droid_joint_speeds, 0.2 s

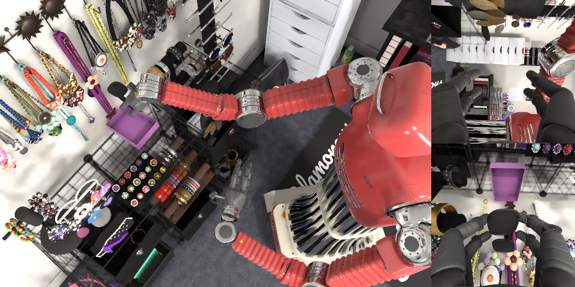R joints 74 1 5 55 -26 -96 -62, 766 -368 1035, 41 -39 -82, 66 75 -3, 42, tips 18 -29 146, 18 29 146, -18 31 146, -18 -31 146. L joints 38 11 -43 77 -63 77 -83, 422 -116 886, -42 -91 -1, 1 -1 100, 79, tips 18 48 147, 18 -48 147, -18 -48 147, -18 48 146. Torso joints 398. Camera 511 324 2089, 0 -42 -91, -99 13 -6

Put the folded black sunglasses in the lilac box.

[0.05, 0.01, -0.02, 0.05, 0.03, -0.05, -0.01, 0.79, 0.000, 0.000, 0.000, 0.000, 0.000, 0.000, 0.000, 0.000, 0.000, 0.000, 0.000, 0.000, 0.04, 0.02, 0.00, 0.05, -0.01, -0.02, 0.02, 0.37, 0.000, 0.000, 0.000, 0.000, 0.000, 0.000, 0.000, 0.000, 0.000, 0.000, 0.000, 0.000, -0.089]
